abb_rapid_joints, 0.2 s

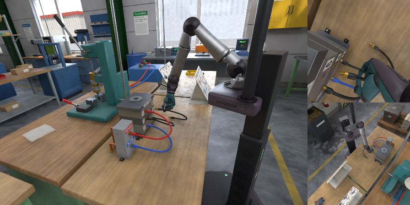R joints -27 48 -9 111 65 30 36, 425 247 129, -18 83 -53, 20 -50 -85, 0, tips 17 35 106, 19 54 108, 7 45 63, -10 43 56, -22 42 51. Torso joints 860. Base. Camera -277 968 664, 67 -61 -42, -69 -72 -6
MoveAbsJ [-27.0,48.2,-9.2,111.2,64.6,30.5,35.9], vmax, fine, tool0;
g_MoveTo 0.0;
Set_thumb [16.8,34.8,106.3];
Set_index [18.8,54.0,108.1];
Set_middle [6.7,44.6,62.7];
Set_ring [-10.1,42.5,56.1];
Set_little [-21.8,41.7,51.0];
Set_torso [860.5];
Set_base [0.0,0.0,0.0];

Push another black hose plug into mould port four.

MoveAbsJ [-25.5,51.2,-5.9,111.1,71.7,27.4,33.7], vmax, fine, tool0;
Set_thumb [20.6,57.4,92.1];
Set_index [24.1,32.3,92.1];
Set_middle [6.8,44.4,63.3];
Set_ring [-10.5,42.3,55.8];
Set_little [-21.4,41.6,51.2];
